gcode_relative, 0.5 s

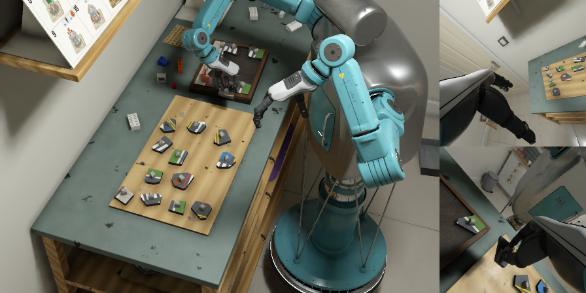R 393 -223 121, 1 0 -100, -94 35 -1, 4, tips 16 33 125, 16 60 125, 7 44 72. L 388 310 475, 0 0 -100, -100 0 0, 96, tips 15 12 123, 21 -106 124, 4 -106 125. Base. Camera 781 1353 1509, -16 -68 -72, -98 21 2

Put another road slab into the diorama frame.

T1 G91 G1 X-14.7 Y-29.9 Z0.3 A-0.1 B-0.1 C-33.4 S1.9
